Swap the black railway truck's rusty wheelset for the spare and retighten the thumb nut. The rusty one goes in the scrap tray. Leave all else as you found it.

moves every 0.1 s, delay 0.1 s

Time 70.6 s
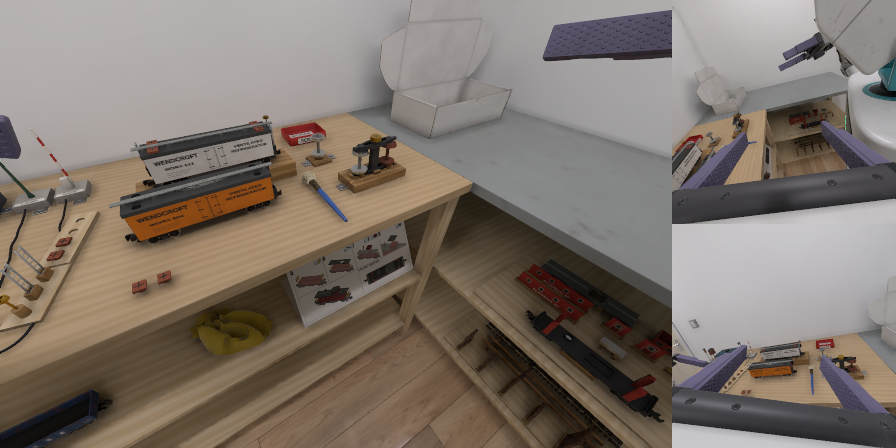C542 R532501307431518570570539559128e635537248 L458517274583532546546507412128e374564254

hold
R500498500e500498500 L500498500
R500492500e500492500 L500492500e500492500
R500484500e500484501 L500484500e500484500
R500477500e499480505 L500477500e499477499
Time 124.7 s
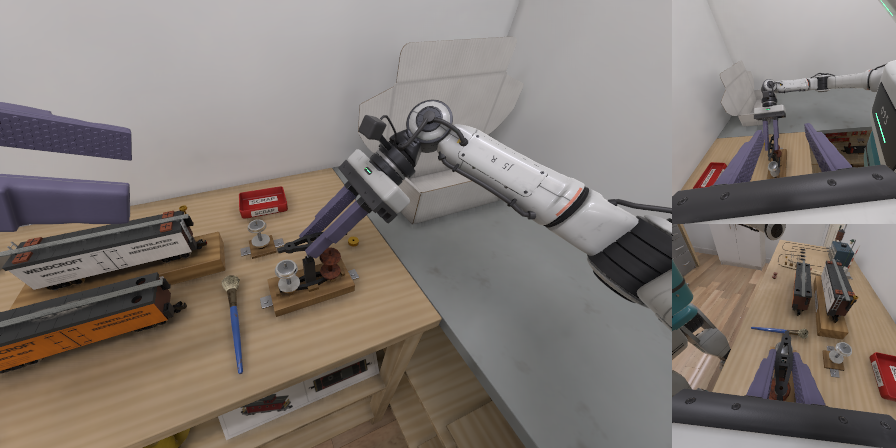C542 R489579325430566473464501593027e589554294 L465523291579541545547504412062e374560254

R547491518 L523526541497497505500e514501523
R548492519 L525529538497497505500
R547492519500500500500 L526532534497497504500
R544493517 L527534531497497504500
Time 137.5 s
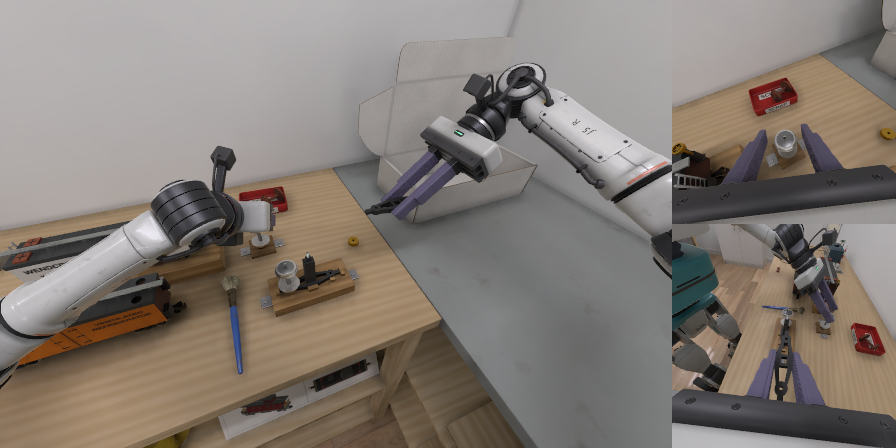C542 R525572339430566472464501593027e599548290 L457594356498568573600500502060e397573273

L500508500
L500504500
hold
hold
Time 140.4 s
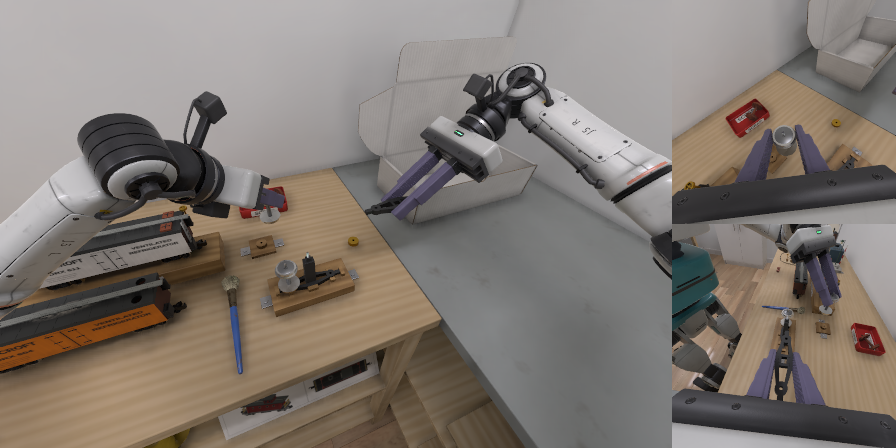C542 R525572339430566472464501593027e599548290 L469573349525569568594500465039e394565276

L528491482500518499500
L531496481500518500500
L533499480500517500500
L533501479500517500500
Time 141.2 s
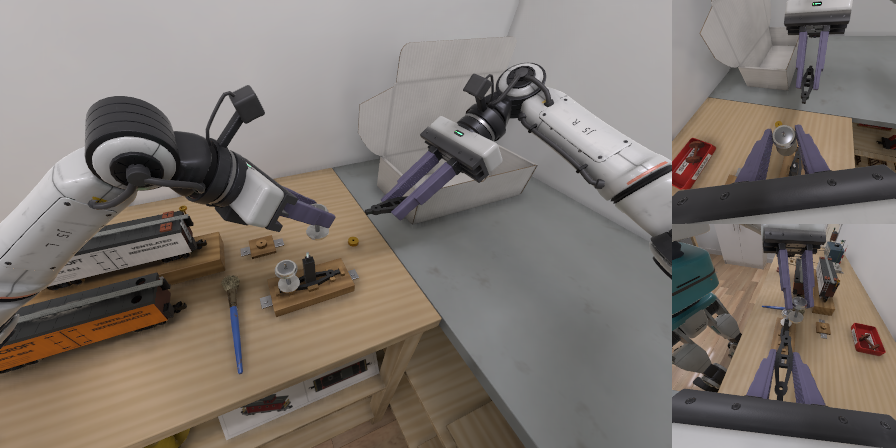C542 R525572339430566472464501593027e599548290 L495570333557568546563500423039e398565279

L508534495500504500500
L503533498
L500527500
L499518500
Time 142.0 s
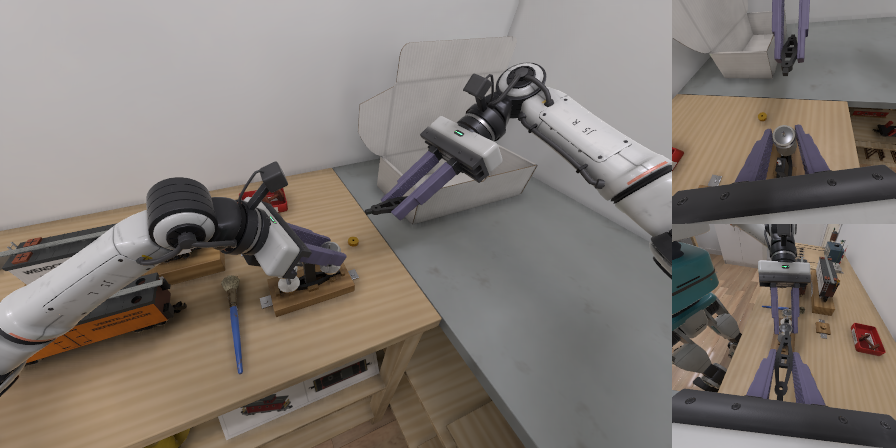C542 R525572339430566472464501593027e599548290 L499589330560568542557500418039e398575273

hold
L500500500
L500501500
L500503500
L500504500
L500505500
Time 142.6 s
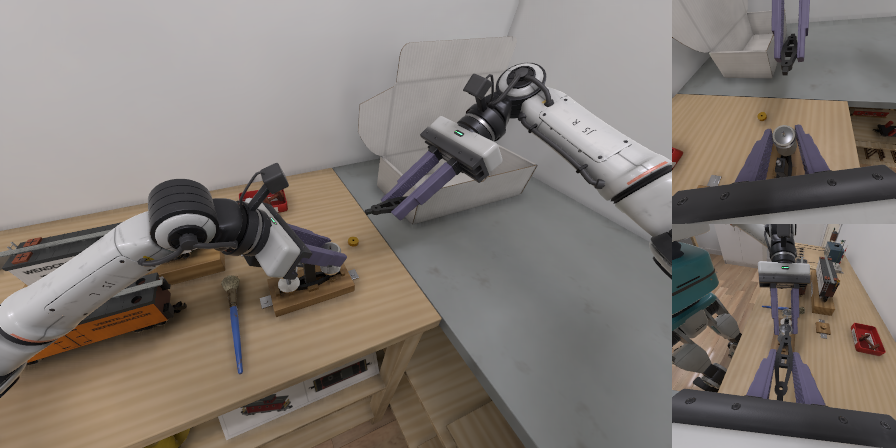C542 R525572339430566472464501593027e599548290 L499590330560568542557500418039e398575272

L500505500
L500504500
L500504500
L500504500
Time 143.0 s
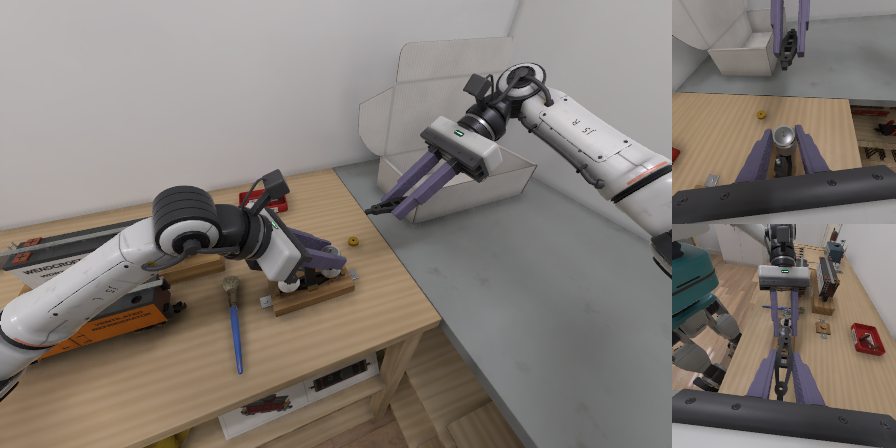C542 R525572339430566472464501593027e599548290 L500592330560569542557500418039e397576272

L500503500
hold
hold
L500500500
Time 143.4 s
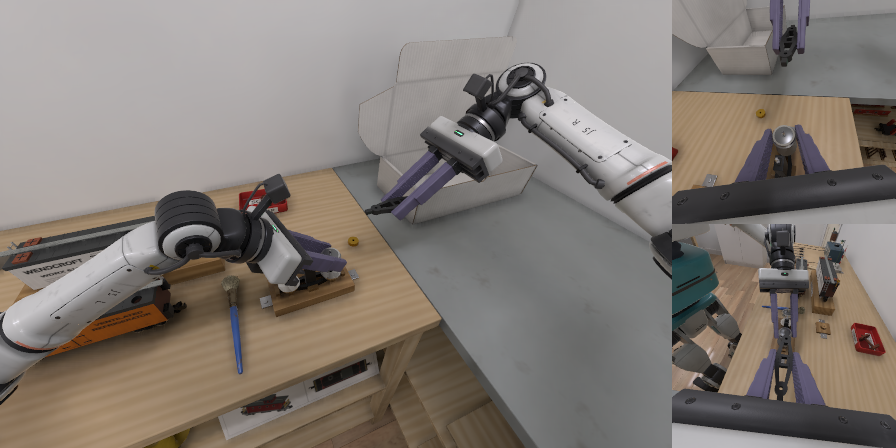C542 R525572339430566472464501593027e599548290 L500593330560568542557500418039e397577271

hold
hold
L500500500500500500517
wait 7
L499496500
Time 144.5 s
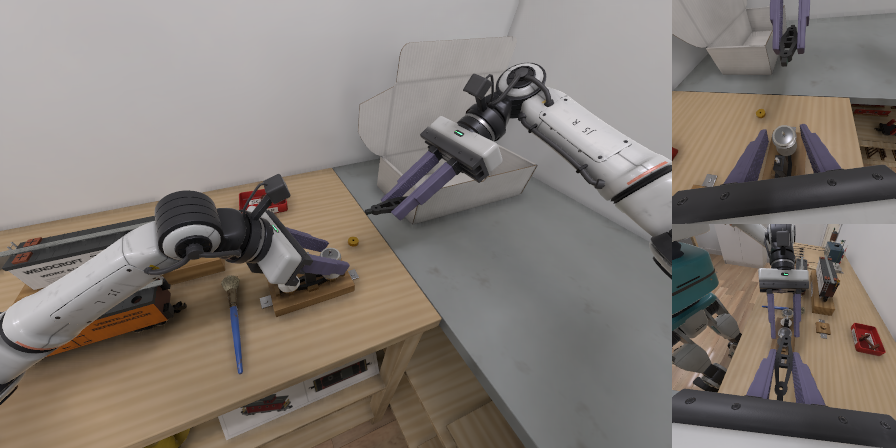C542 R525572339430566472464501593027e599548290 L500593330560568542557500418056e397577271

L498490499
L494483498
R499500500 L489477497500499499500
R494501498 L480474495
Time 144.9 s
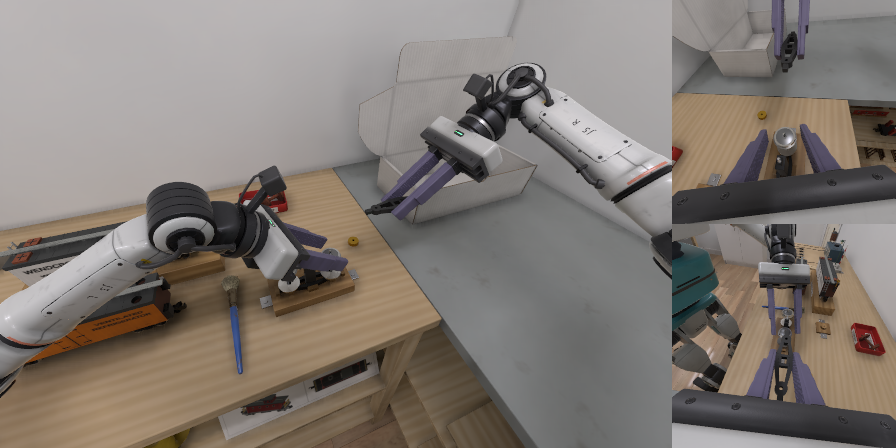C542 R525572339430566472464501593027e599548290 L498589330560568542557500418056e396575272

R486502494 L471475492500498500500
R475503490 L462478490501497499500
R466505487 L455481489501496499500
R460505485 L452483488501496499500
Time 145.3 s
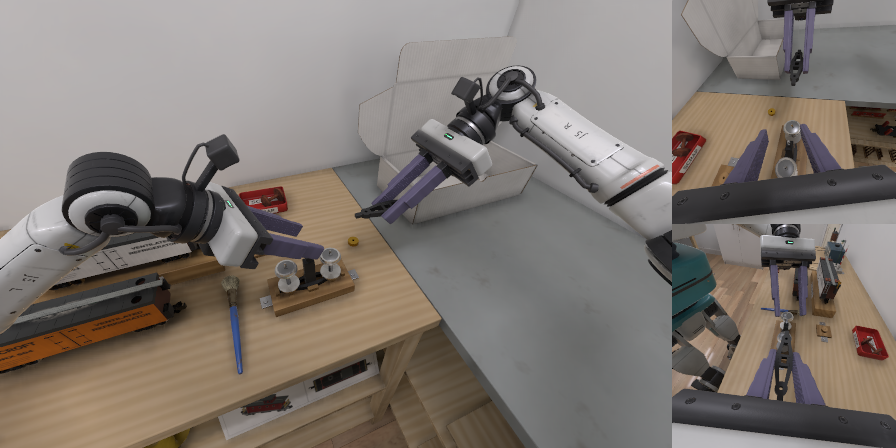C542 R518573337430566473464501593027e598549291 L486578326559567544560500420056e387569267

R458505484 L452484488501496499500
R458506483 L451484488500496499500
R459506484 L452484488500496499500
R462507485 L457485489501497499500
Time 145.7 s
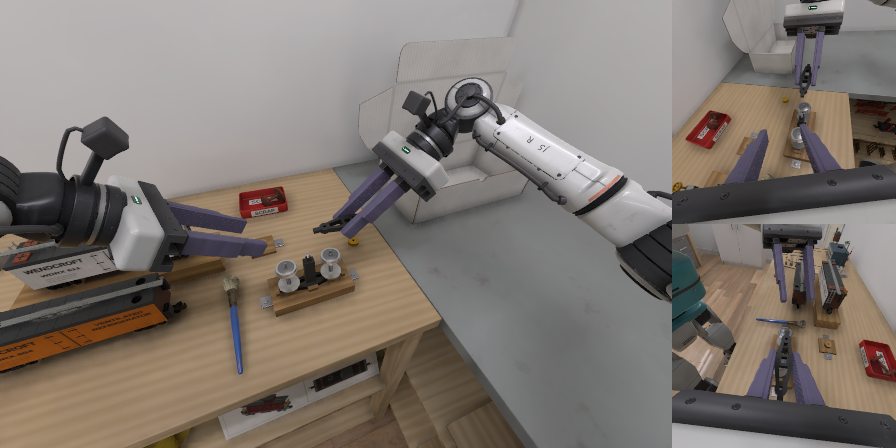C542 R500575330430566472464501593027e593552293 L464571321557566549565500424056e371560248

R467509487 L463488491500497499500
R478513492 L474491494500498499500
R489516496 L484494496
R496513498 L493497499500499500500
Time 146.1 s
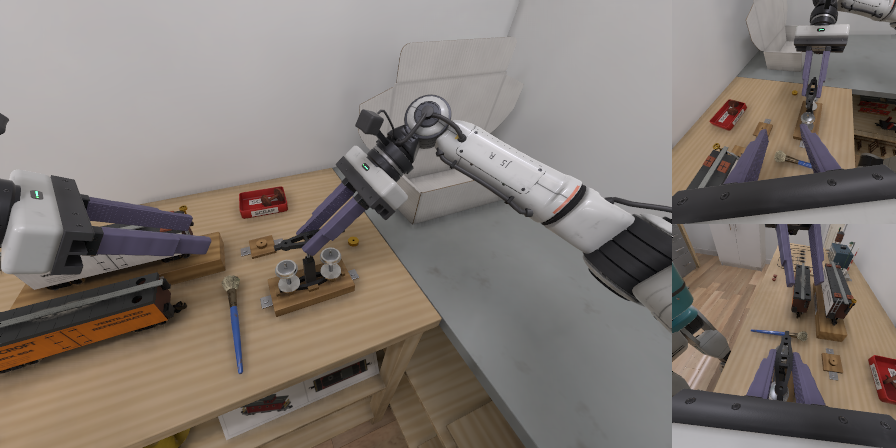C542 R486580324430566472464501593027e587555295 L448565317556564552568499427056e363546229

R499509500
R500505501 L500501500
hold
hold
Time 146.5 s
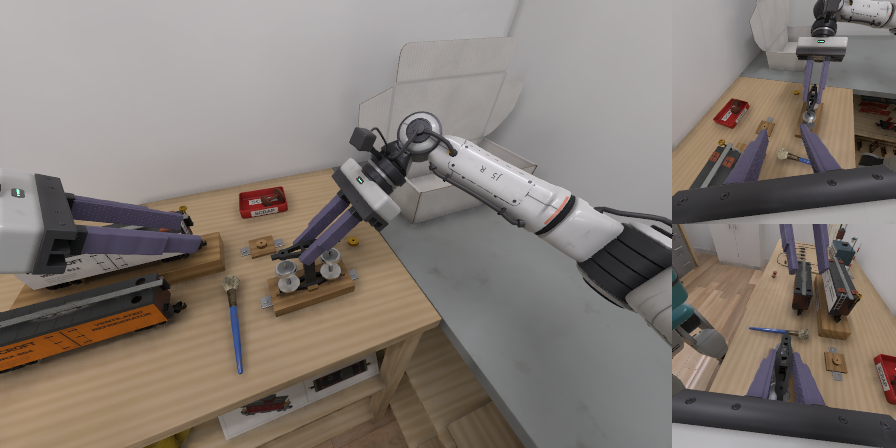C542 R484584324430566472464501593027e587557294 L446564317556564553569499428056e362543226

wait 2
R501500500
R501502500
R500504499
R500505500
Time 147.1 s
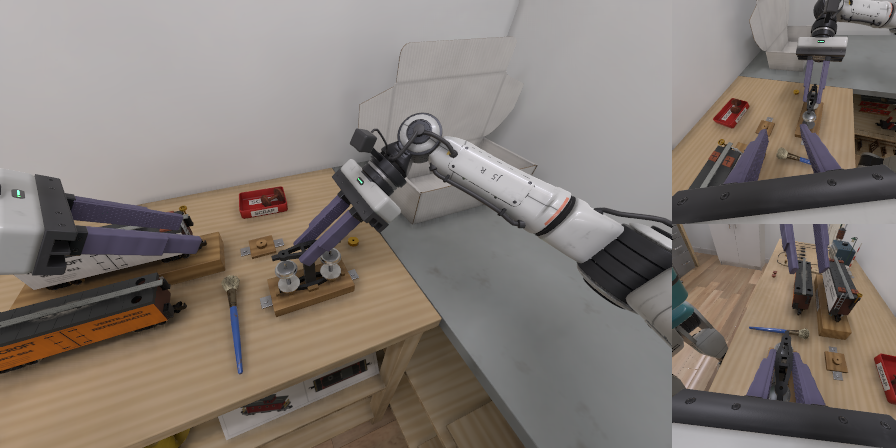C542 R485585324430566472464501593027e587557294 L446564317556564553569499428056e362543226

R500506500
R500506500
R500505500
R500505500
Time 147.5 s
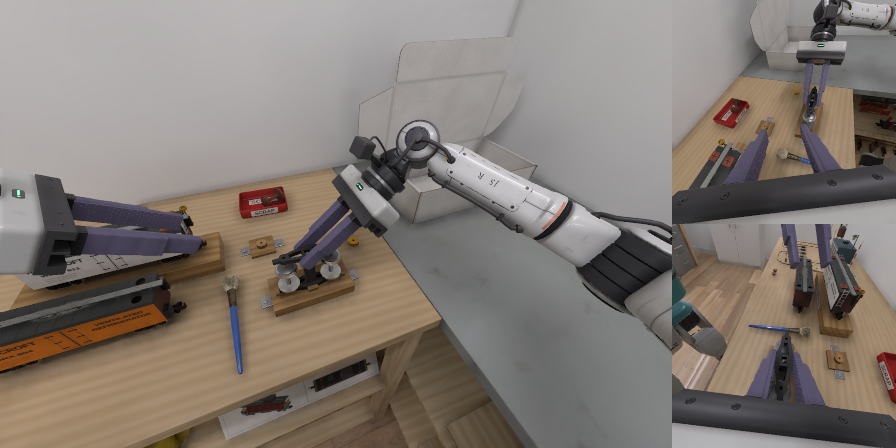C542 R485587324430566472464501593027e587559294 L446564317556564553569499428056e362543226

R500506500
R500506500
R500505500
R500504500
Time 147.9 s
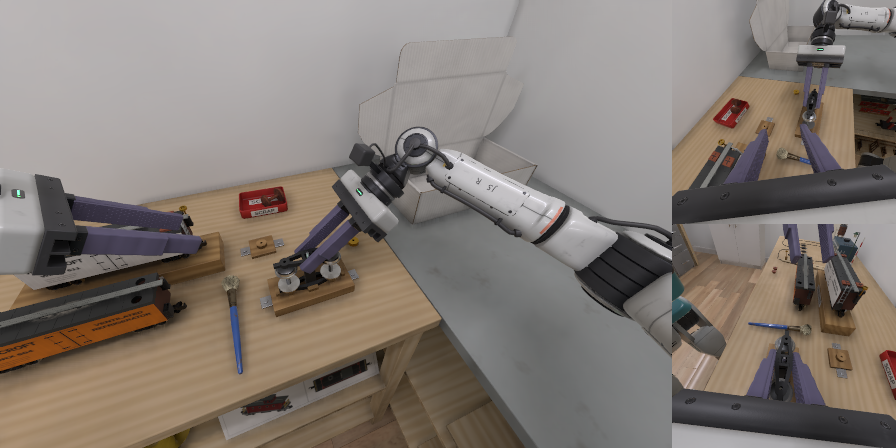C542 R485590324430566472464501593027e587560293 L446564317556564553569499428056e362543226

hold
hold
R500501500500500500519
hold
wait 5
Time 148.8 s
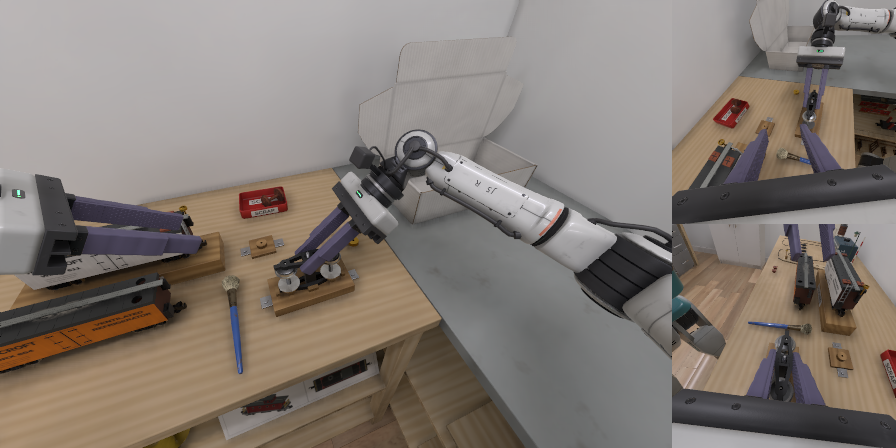C542 R485590324430566472464501593027e587560293 L446564317556564553569499428056e362543226

hold
hold
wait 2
R500494500
R501488501
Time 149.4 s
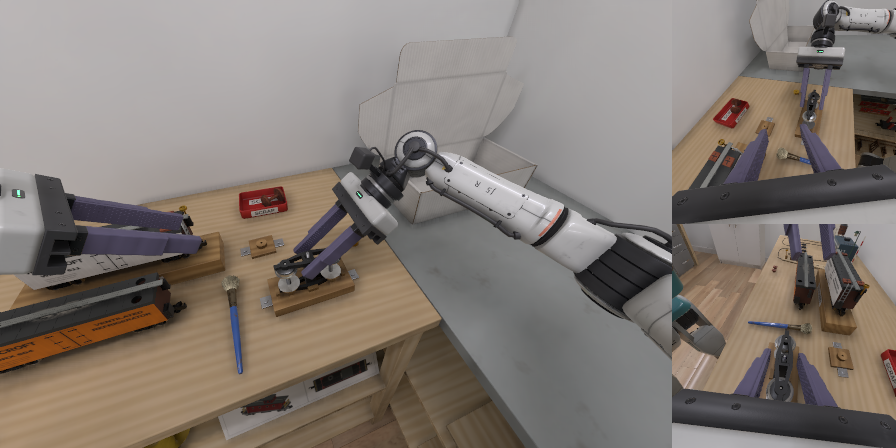C542 R485591324430566472464501593046e587560293 L446564317556564553569499428056e362543226

R503480504502499498500
R506474508503497496500
R511475515505495494500
R516480522507493491500
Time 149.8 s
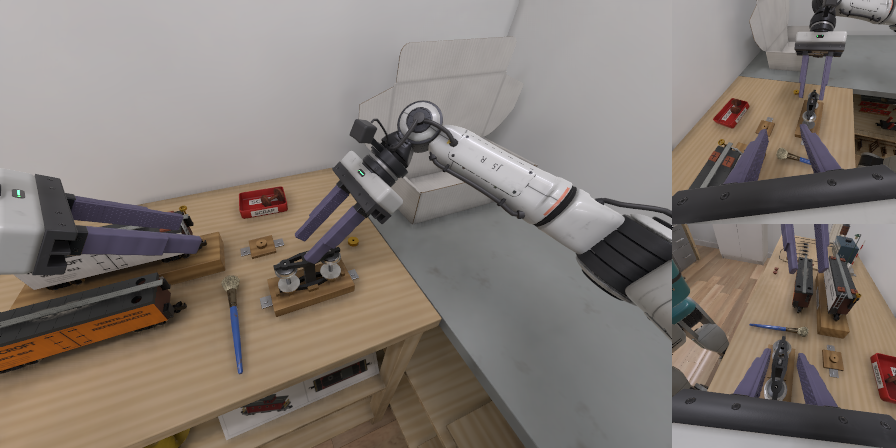C542 R487581327433569473461499592046e586555295 L446564317556564553569499428056e362543226

R519488525508492489500
R520496525508492489500
R520501525509492488500
R519503526509491488500
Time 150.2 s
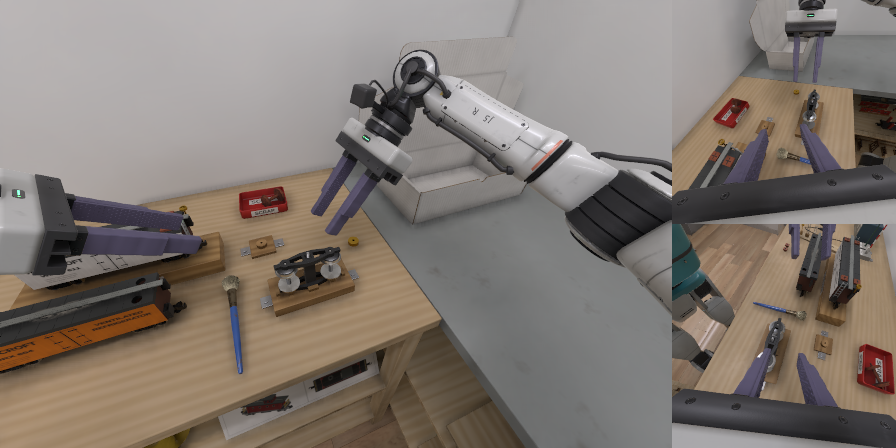C542 R495577337449582474450496586046e578543299 L446564317556564553569499428056e362543226

R519504526509491488500
R519504525510492488500
R518505524510492488500
R517507523509491488500
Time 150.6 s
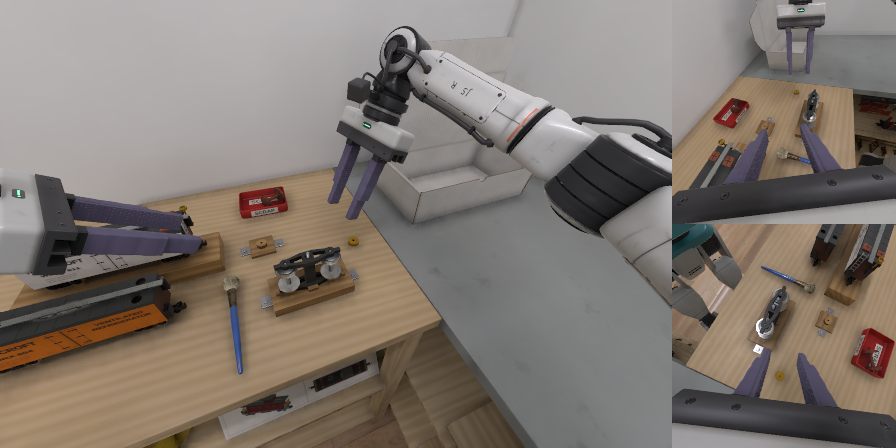C542 R504578349468593481438494578046e569534301 L446564317556564553569499428056e362543226

R514513518509491488500
R510520512510492488500
R507526507510492489500
R504530504509492489500
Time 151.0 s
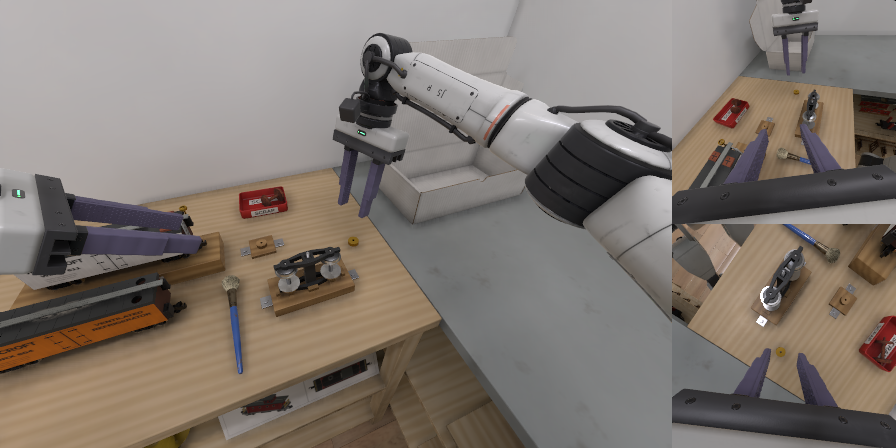C542 R510585355487599491427497568046e562531302 L446564317556564553569499428056e362543226

R503530502507493491500
R501527501505495494500
R501520501503498497500
R501513500
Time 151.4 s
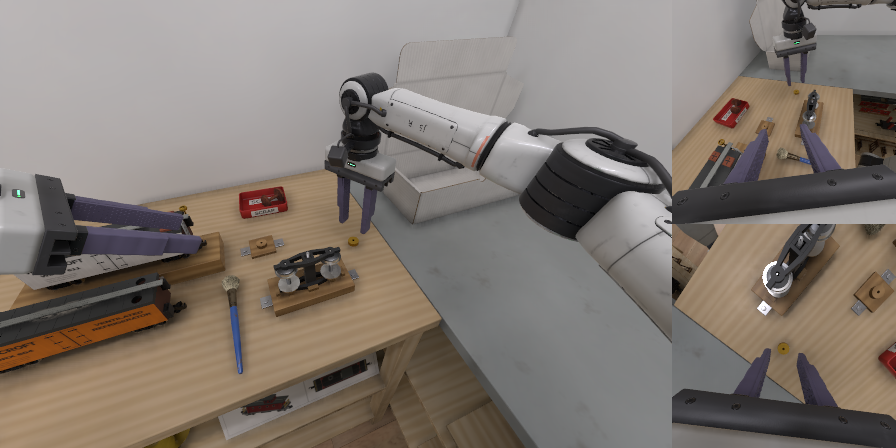C542 R511598356500600500421500561046e562536302 L446564317556564553569499428056e362543226

R500506500500500500500
hold
R500500500
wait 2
R500504500
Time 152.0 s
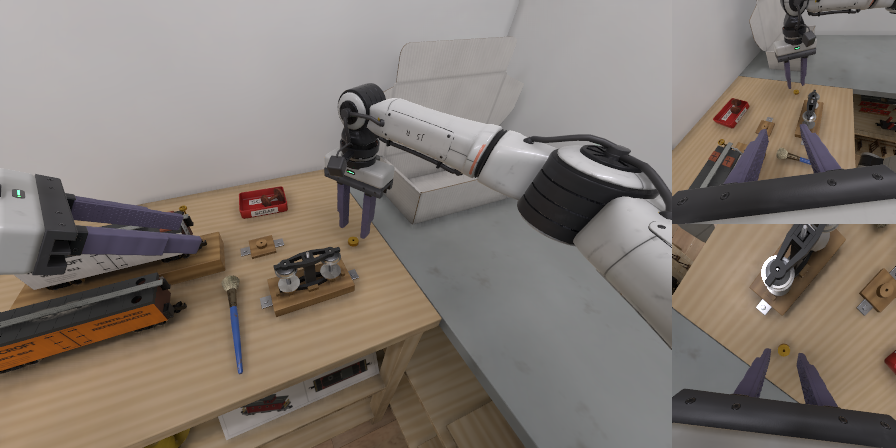C542 R511600356500600500421500561046e563537302 L446564317556564553569499428056e362543226

R500508500
R500513499
R500516499
R500516500
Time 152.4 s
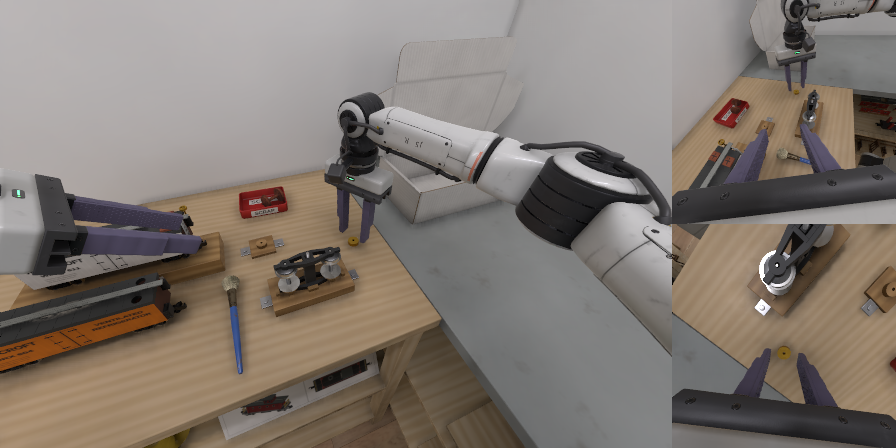C542 R511604356500600500421500561046e563539302 L446564317556564553569499428056e362543226

R500514500499500500500
R500511499
R500506500
R500502500
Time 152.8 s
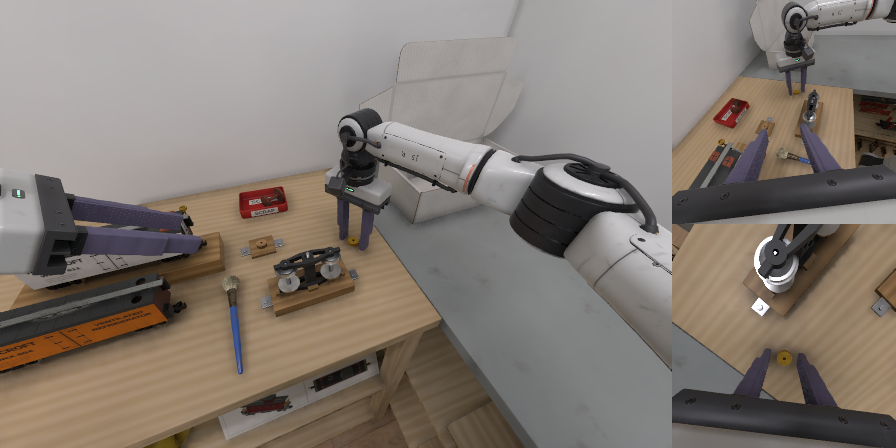C542 R511610356500600499421501561046e562542302 L446564317556564553569499428056e362543226

hold
hold
R500500500500500500460
R500500500500500500460
R500500500500500500460
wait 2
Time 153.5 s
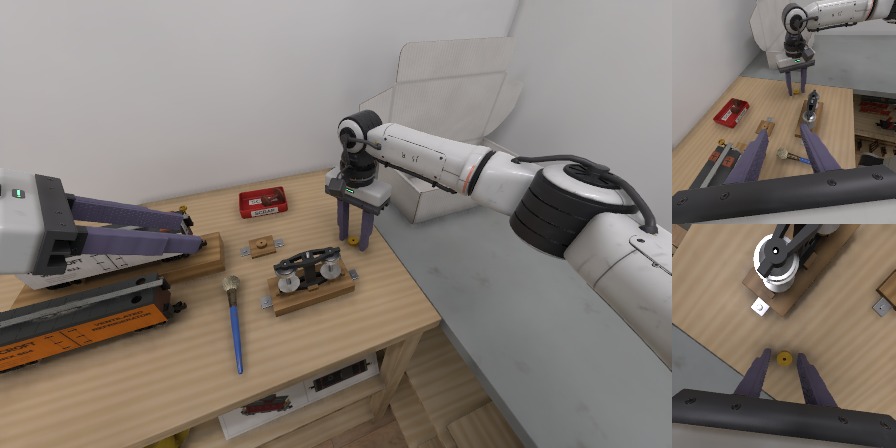C542 R511610356500600499421500561046e562542302 L446564317556564553569499428056e362543226

R500500500500500500472
hold
hold
R500496500500499500500
R500490500500498500500
